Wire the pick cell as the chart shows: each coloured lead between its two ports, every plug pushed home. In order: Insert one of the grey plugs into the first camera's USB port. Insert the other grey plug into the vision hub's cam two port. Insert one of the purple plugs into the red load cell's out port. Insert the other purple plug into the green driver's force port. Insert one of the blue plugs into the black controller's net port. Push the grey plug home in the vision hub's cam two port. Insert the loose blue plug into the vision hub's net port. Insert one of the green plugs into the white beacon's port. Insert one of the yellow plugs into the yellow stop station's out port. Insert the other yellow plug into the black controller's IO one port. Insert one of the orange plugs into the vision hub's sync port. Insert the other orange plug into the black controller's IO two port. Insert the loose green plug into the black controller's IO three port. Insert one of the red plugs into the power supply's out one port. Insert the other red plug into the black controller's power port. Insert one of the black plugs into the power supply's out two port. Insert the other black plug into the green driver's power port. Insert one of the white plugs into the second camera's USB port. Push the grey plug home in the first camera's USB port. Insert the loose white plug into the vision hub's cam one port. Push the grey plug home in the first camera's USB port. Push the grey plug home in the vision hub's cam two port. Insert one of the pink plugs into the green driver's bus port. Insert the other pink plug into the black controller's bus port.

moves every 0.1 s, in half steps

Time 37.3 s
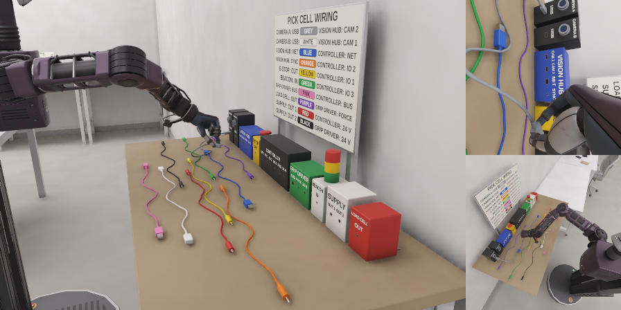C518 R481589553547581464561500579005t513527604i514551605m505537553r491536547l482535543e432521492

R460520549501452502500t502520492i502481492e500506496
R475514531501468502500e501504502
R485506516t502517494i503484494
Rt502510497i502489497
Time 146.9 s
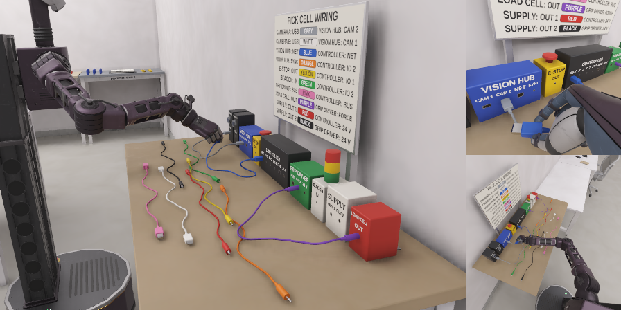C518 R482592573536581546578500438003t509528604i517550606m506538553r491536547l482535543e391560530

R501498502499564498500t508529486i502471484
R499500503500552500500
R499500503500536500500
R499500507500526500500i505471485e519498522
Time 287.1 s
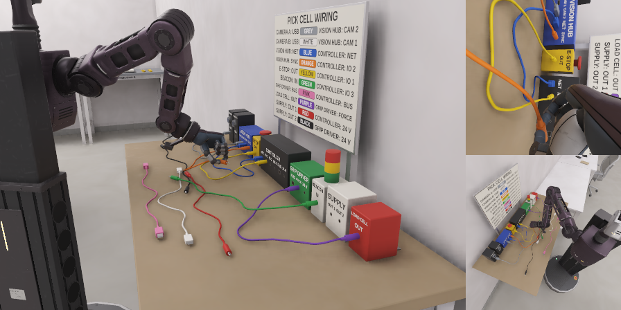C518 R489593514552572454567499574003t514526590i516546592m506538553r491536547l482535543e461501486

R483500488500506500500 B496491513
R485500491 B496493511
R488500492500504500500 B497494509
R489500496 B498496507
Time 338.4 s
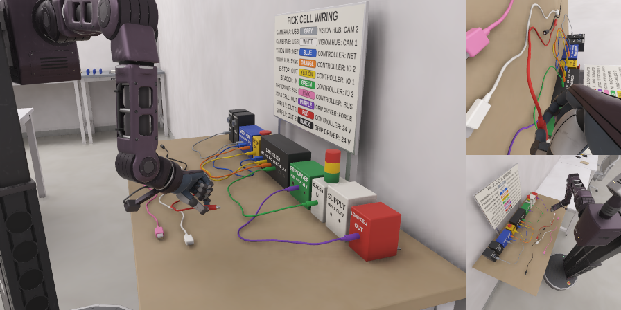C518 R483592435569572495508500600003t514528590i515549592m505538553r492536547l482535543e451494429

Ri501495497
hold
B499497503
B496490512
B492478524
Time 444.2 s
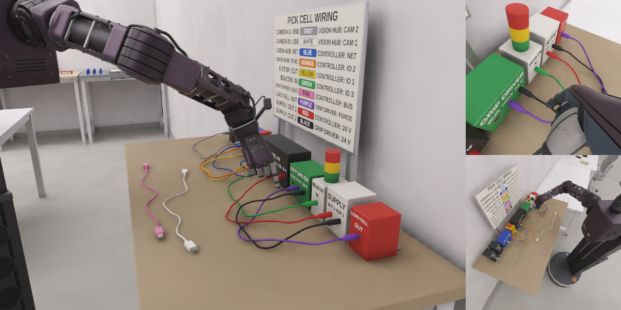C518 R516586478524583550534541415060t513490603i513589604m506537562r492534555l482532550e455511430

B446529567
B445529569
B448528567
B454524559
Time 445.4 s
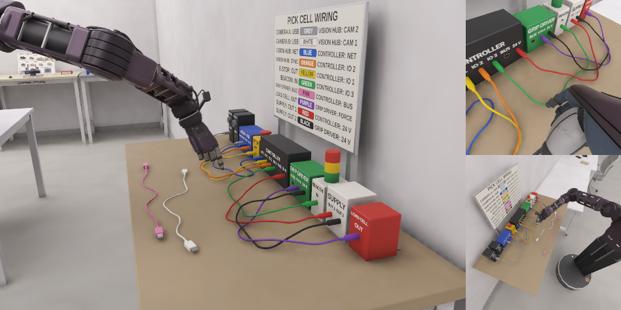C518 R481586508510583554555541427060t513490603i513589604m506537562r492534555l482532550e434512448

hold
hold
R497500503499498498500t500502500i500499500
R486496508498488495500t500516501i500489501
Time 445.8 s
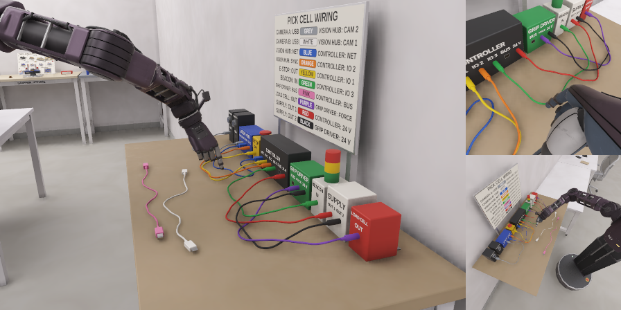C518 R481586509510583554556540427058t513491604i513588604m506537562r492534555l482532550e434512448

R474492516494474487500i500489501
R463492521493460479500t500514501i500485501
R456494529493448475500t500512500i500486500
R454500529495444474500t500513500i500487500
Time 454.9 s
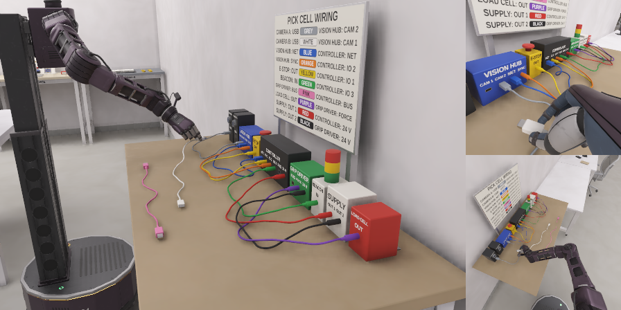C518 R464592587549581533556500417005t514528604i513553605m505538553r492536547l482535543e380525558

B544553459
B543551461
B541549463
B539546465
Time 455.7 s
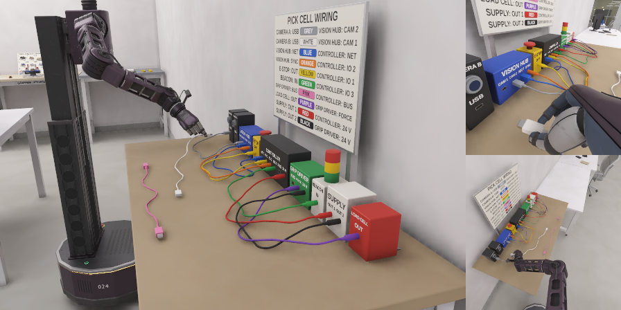C518 R469592601554581523538500408005t514528604i513553605m505538553r492536547l482535543e380525591

B525531476
B522527479
B519524483
B516520485
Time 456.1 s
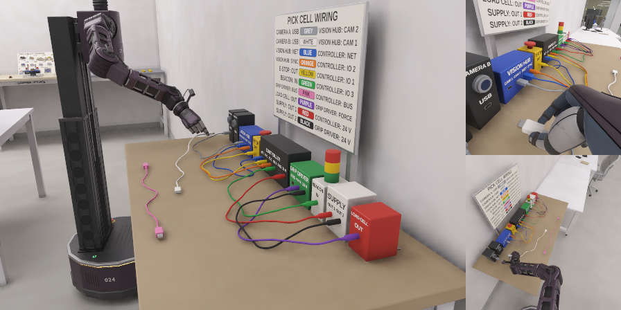C518 R471592606555581519533500406005t514528604i513553605m505538553r492536547l482535543e382525601

B513516488
B510512491
B507509494
B503505496
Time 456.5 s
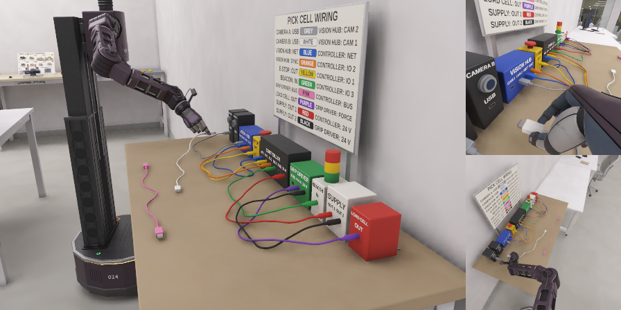C518 R472592607556581518531500405005t514528604i513553605m505538553r492536547l482535543e383525606

hold
hold
hold
hold
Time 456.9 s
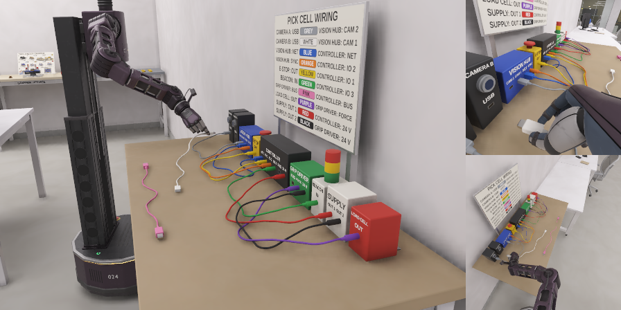C518 R471592607556581518530500405005t514528604i513553605m505538553r492536547l482535543e382525606

R502498504
R513496505
R525494506500502500500
R532496508
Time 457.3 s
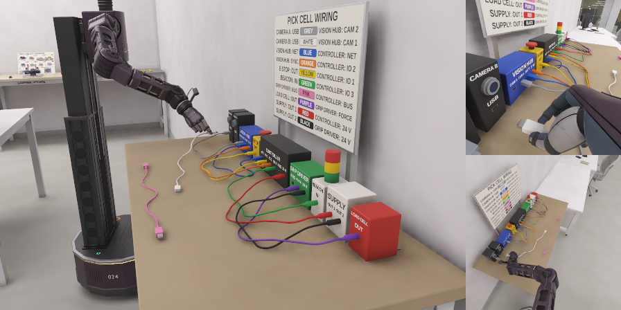C518 R474592608556581518530500405005t514528604i513553605m505538553r492536547l482535543e384526607

R528500509
R519502507
hold
R501498502
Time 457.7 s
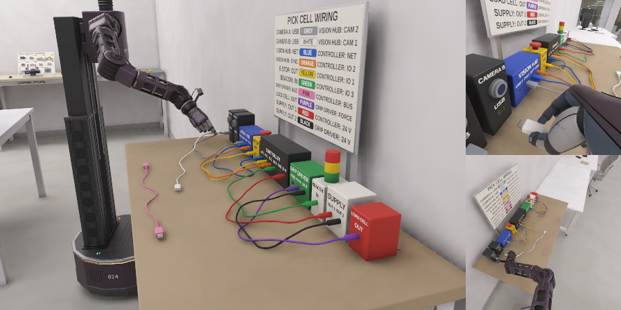C518 R477592609556581518530500404005t514528604i513553605m505538553r492536547l482535543e387528609

hold
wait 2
R508504499498502501500
R520508495
R532514492497504503500
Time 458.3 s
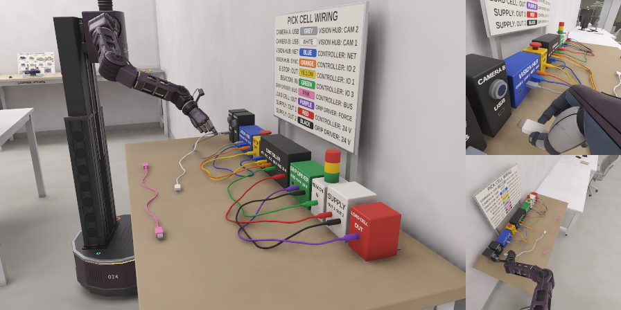C518 R479593608556581517529500404005t514528604i513553605m505538553r492536547l482535543e388529610

R536518493498504505500
R532516494t502508498i502490497
R524512496499504503500t502510497i502488496
R512504497t501512496i502486495
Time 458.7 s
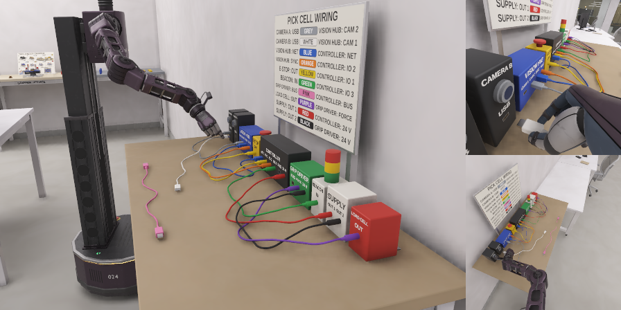C518 R485596606554583515527500404005t515528605i513553605m505538553r492536547l482535543e394532615

R504500500t500507498i501492497
hold
hold
Rt500508498i501492498
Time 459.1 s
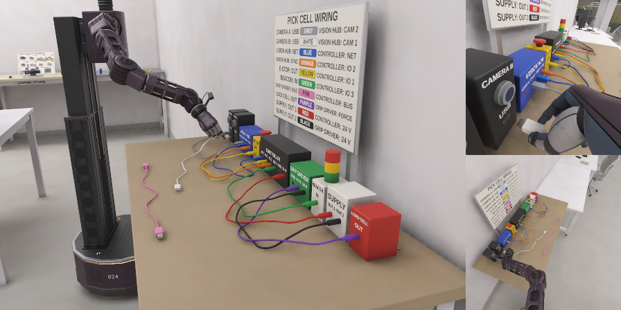C518 R486596606554583514526500403005t515527605i513553605m505538553r492536547l482535543e395533616

hold
hold
R506500504500496500500
R513500505500494500500
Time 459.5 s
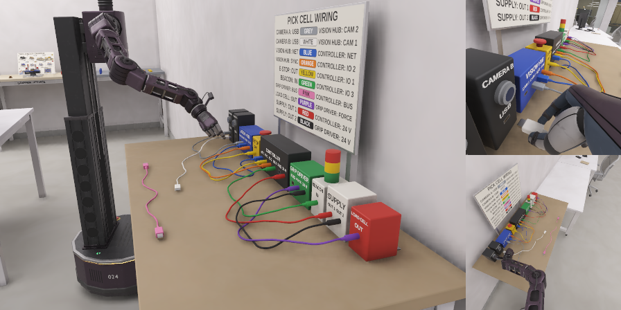C518 R486596606554583515527500404005t514528605i513553605m505538553r492536547l482535543e395533616

R519500507500492500500
R519498507500494500500
R513498505500496500500
R509498505
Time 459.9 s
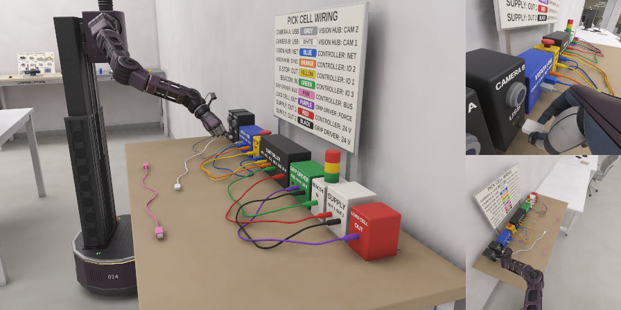C518 R490597607553583517531500405005t514528605i513553605m505538553r492536547l482535543e397533618

R506498504
R506498504
R506498504
R507498506
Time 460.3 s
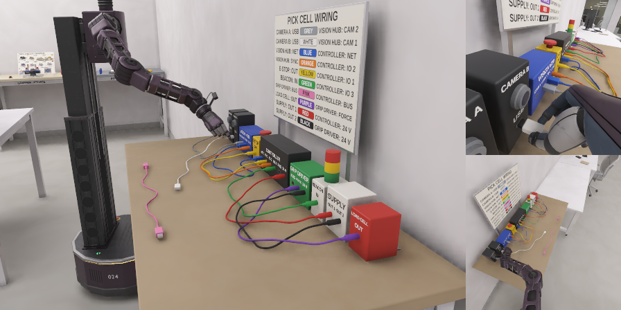C518 R491597607553583517531500405005t514528605i513553605m505538553r492536547l482535543e398534619

hold
Rt502510497i502490497
R503500503t502512496i502488496
Rt502513496i502486495
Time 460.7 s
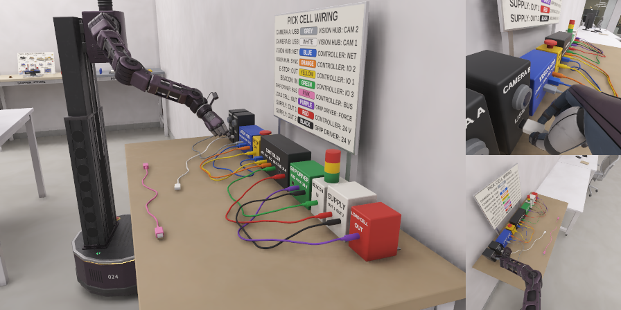C518 R491596607553583517531500405005t513528604i513553605m505538553r492536547l482535543e399534619

Rt503515495i503484494
Rt503517494i503482493
R502498505t504523491i505477490
R505500506503504501500t504524490i505476489
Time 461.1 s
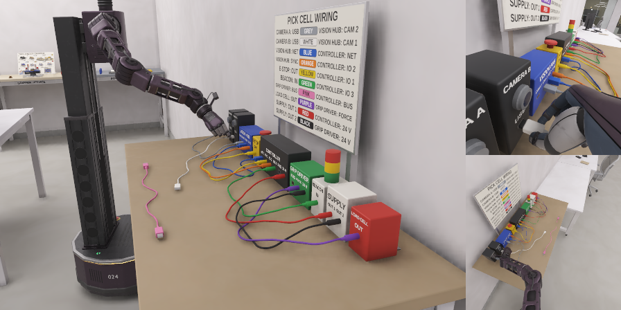C518 R492597607553583517531500405004t513528604i513552605m505538553r492536547l482535543e399534619

R509500509503506501500t504525489
R511500510503508501500i505476489
R512498512503508501500
R513500514504508500500
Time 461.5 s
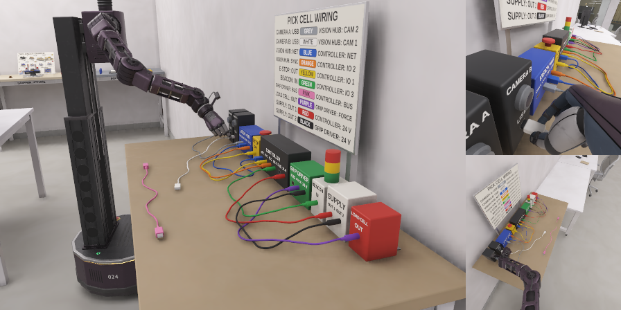C518 R492597608553583516526502403003t513529604i513552605m505538553r492536547l482535543e401534621

R515500513504506500500
R517502512502504499500
R519500513
R522500514
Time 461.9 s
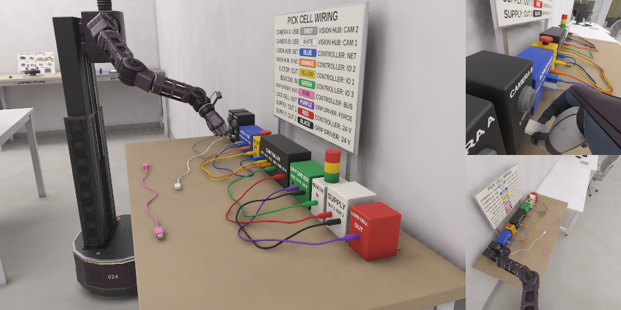C518 R493597608553583515522503403003t510529604i513553605m505538553r492536547l482535543e402535622

R521500512t508523490
hold
hold
hold
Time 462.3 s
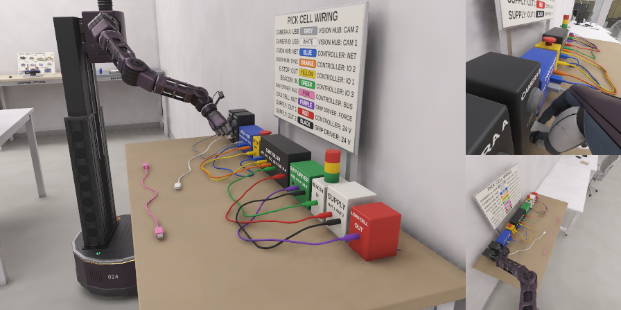C518 R495597609553583515523503403003t513529604i513553605m505538553r492536547l482535543e403535623

R506500508
Rt505525489i505474488
R503500507500496500500t506526488i506473487
R500500504499494498500t504520492i504479491
R500500504499494498500t501507498i501492498
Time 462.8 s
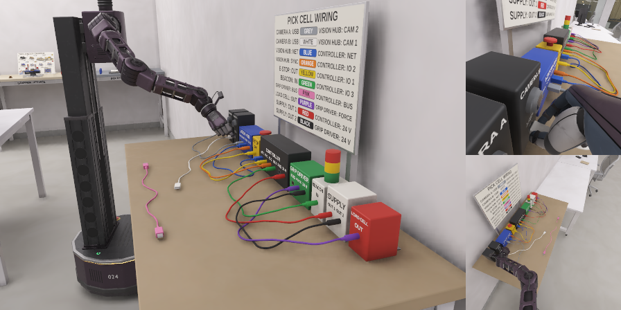C518 R495597609553583516525502403003t514529604i513553605m505538553r492536547l482535543e403535623

Rt500499500i500501500
Rt499497500i500503500
hold
Rt500498500
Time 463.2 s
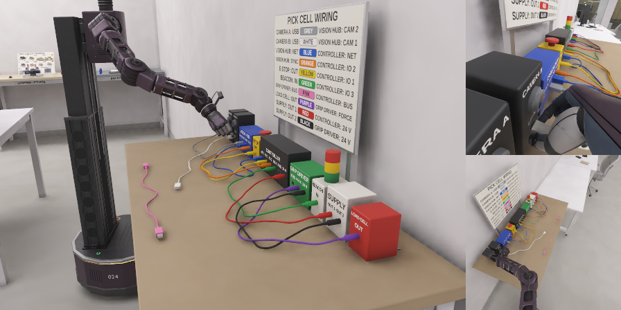C518 R495597610553583516526502403008t513526604i513557605m505538553r492536547l482535543e403535623

hold
R493498499498496501500
R487498495497494499500
R482496490496492500500
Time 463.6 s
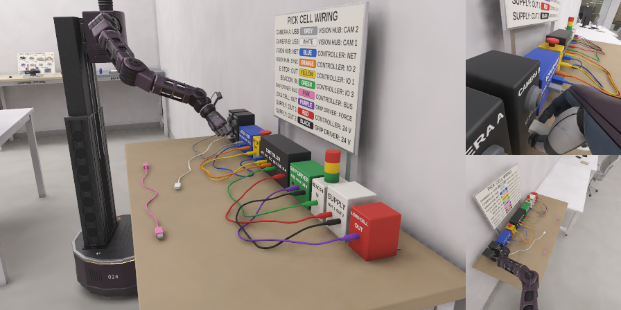C518 R494597609553583517528501404008t513526604i513556605m505538553r492536547l482535543e402535622

R482496490497492499500t500498500i500499500m500500501r500500501l500500501e485488481
R489498494497494499500t500498500i500498500m500499503r500499502l500499502
R494498496t500498500
hold
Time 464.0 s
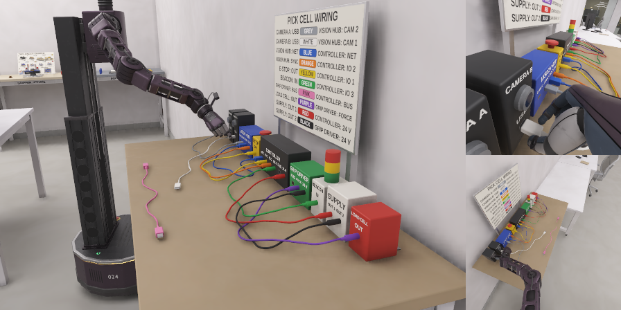C518 R492597607553583517531500405009t513524604i513555605m505537555r492535549l482534544e400533619

Rt499505500i500496500m500500508r500499507l501499506
Rt499505500m500500507
Ri500496500
Rt501505499i501496499
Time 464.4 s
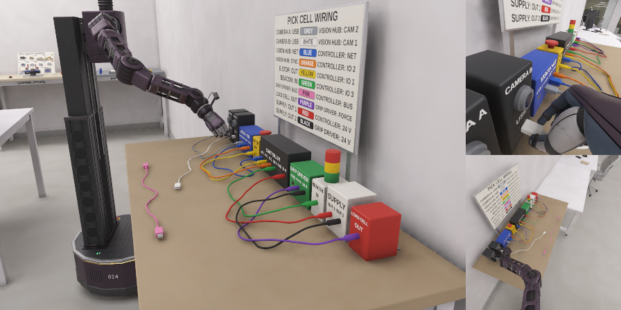C518 R492597607553583517531500405006t512526605i513553606m505537562r492534555l482533550e400533619

Rt502516495i503485495m500500499r500500499l500500499
Rt503526489i505476489m500500497r500500497l500500498
R499498503t503528486i505473486
R502498504501502502500t503529486i505473486m500500497r500500498l501500498
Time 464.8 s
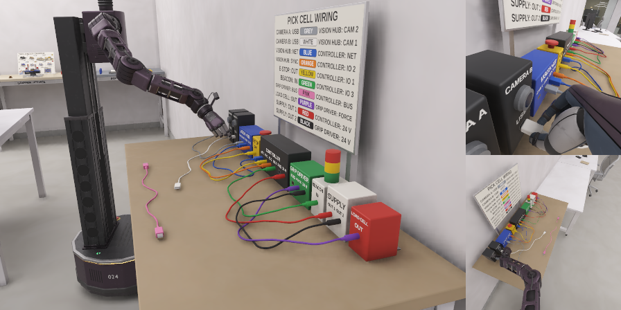C518 R492597607553583517531500405003t513528604i513551605m506537559r492534553l482533548e400533619

R502498505503506501500m500500497r500500498l501500498
R505498506503508501500t504528487r500500498
R507500510504508500500m500500497r500500498l500500498
R509500511503508501500
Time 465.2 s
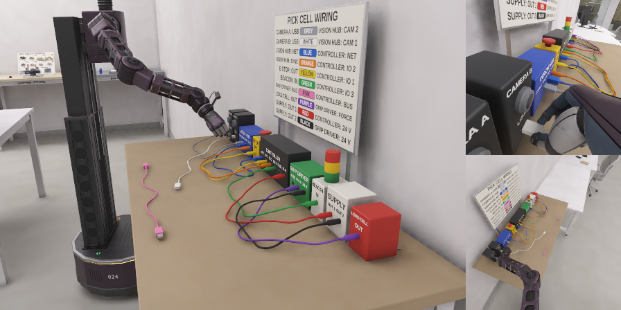C518 R493597608553583516526502403003t511528604i513551605m506537556r492534551l482533546e401534620

R509500511503508501500m500500498r500500498l500500498
R512500512m500500498r500500498
R517500512502502499500
R519500513
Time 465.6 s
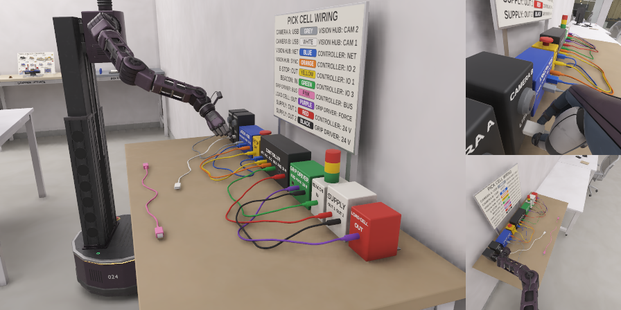C518 R493596608553584515522503403003t509529604i513551605m506537554r492534549l482533544e402534622

R519500513t508527487m500501499r500501499l500501499
hold
hold
Rt511527488r500501499l500501499
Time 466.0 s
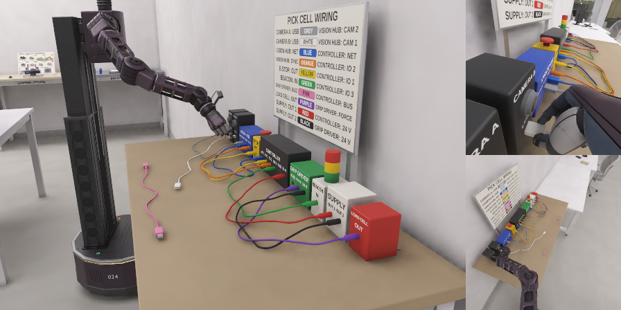C518 R494596608553584515522503403003t508529603i513552605m506538553r492535548l482534543e403534623

hold
hold
R505502506498490496500
R498502501494482496500t509521492i504479491
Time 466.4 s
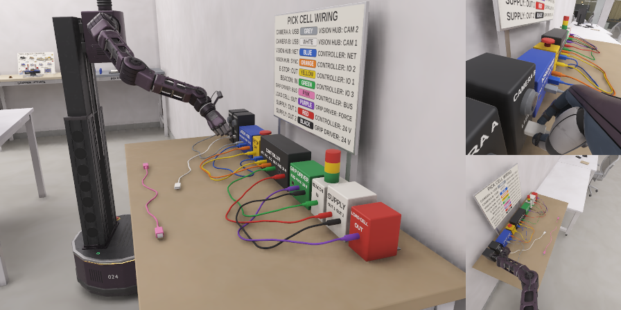C518 R494596608553583515525502403003t510529604i513552605m506538553r492535547l482535543e403534622

R497502499495482498500t503507498i501493498
Rt498499500i500501500
Rt498498499i500503500
Rt498497499i500504500
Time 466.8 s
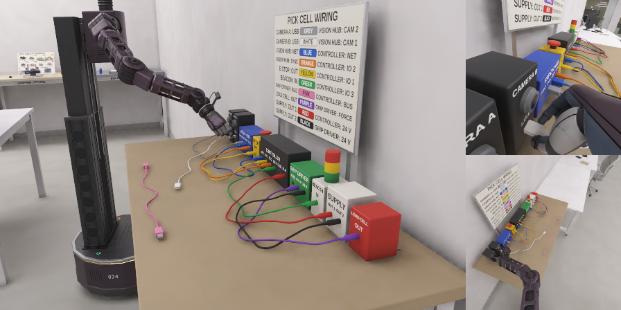C518 R494596608552583517531500405008t509526604i513554605m506538553r492535547l482535543e401534620

Ri500503500
hold
Rt502498501i499500500m500499503r500500502l500499503
R496496502t503498501i500499500m500499506r500499503
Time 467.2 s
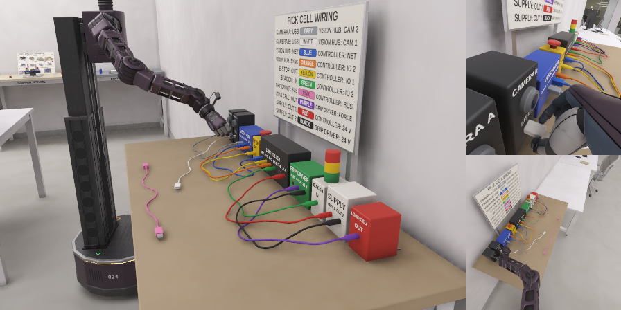C518 R494597608552583517531500405011t509523604i512556605m506537555r492535548l482534544e401534620

R488486499t503498501i500500501m500498506r500497504l501498503
R479474496i501500500m499500506r500499505l500499504
R466460493t502500500
R461452491i500500499m500500502l500500503
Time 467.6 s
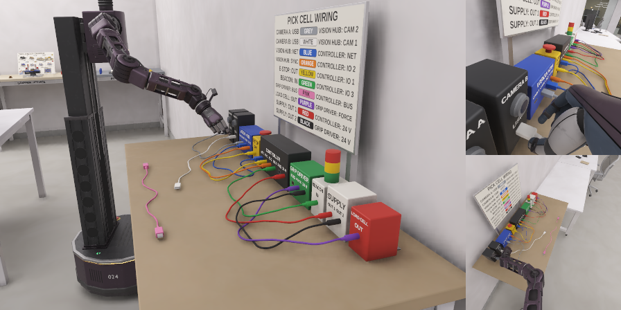C518 R490592607553583517531500405012t512522604i513556605m505536561r492534553l482533548e397531616

R463454490t501500500m500500501r500500502
R472464495i499500500m500500501
R484480498
hold
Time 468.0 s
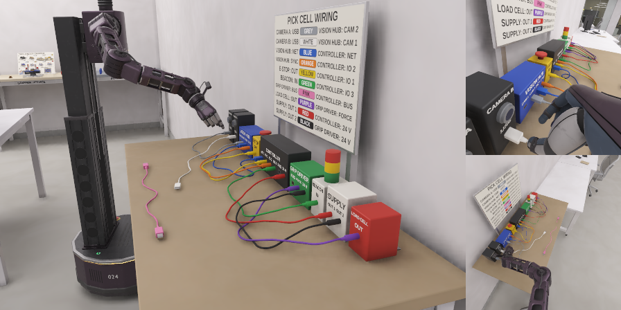C518 R485586605553583517531500405012t513522604i513557605m505536562r492534555l482533550e392526610

hold
hold
R494492520501502497500
R486486541e495494494
R478488563500504496500e491498495
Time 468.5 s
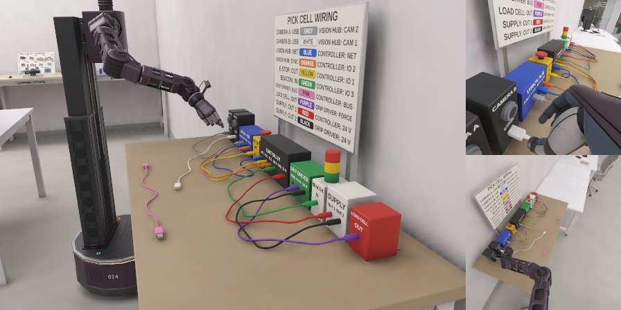C518 R484585609554583517530500405012t513522604i512557605m505536562r492534555l482533550e391526610

R474496573500504496500
R476504568502504495500
R483508554
R492506530501502497500
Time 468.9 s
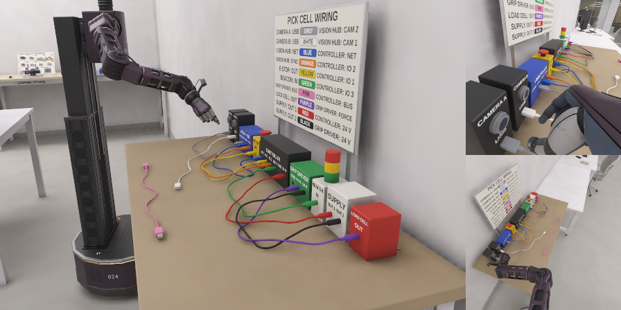C518 R480585621556581516528500404012t513522604i513557605m505536562r492534555l482533550e390528610

hold
R499500503
hold
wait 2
R501508502
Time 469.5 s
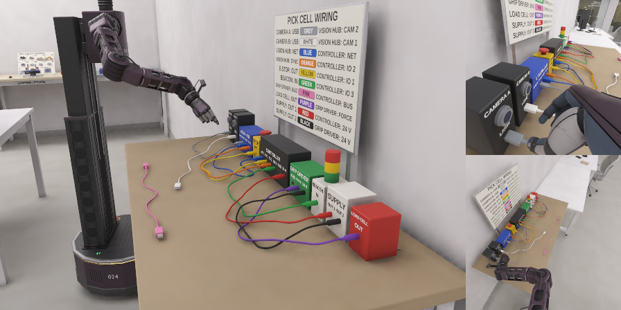C518 R479585622557581516527500404012t513522604i513557605m505536562r492534555l482533550e390529611

R505520502t501505499i501494499m500500499
R511534504t500500501i500499500m500501500
R513538505t501507499i501493499m500500499
R511534504t500499500i500502500m500500501
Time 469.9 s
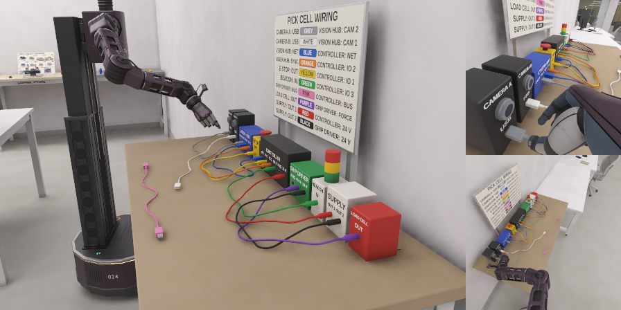C518 R481591622557581516527500404008t513524604i513554605m505537562r492534555l482533550e391533614

R508526503
R506520504
R509516505
R509514505
